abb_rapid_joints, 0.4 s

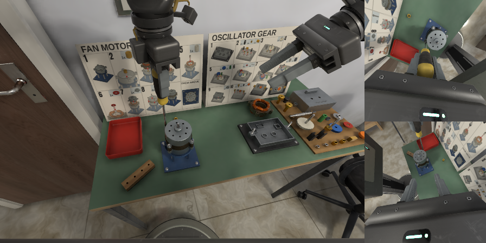R joints 130 59 -99 120 -49 44 91, 425 -196 317, 0 71 -71, 100 -1 0, 46. L joints 143 7 -112 106 -60 47 -51, 425 50 281, 0 1 -100, -88 -47 0, 29. Torso joints 617. Base. Head 0 50. Camera 127 0 509, 64 0 -77, 0 -100 0
T_ROB_R: MoveAbsJ [129.7,59.0,-98.8,120.0,-48.9,43.9,90.7], vmax, fine, tool0;
T_ROB_R: g_MoveTo 45.8;
T_ROB_L: MoveAbsJ [143.3,6.9,-111.8,105.9,-60.1,47.0,-50.7], vmax, fine, tool0;
T_ROB_L: g_MoveTo 29.0;
Set_torso [617.5];
Set_base [0.0,0.0,0.0];
Set_head [-0.1,50.0];

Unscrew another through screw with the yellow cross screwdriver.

T_ROB_R: MoveAbsJ [129.7,58.9,-98.8,119.7,-49.0,44.1,90.7], vmax, fine, tool0;
T_ROB_L: MoveAbsJ [139.1,8.4,-106.1,105.7,-67.2,44.4,8.5], vmax, fine, tool0;
T_ROB_L: g_MoveTo 0.4;
Set_torso [616.5];
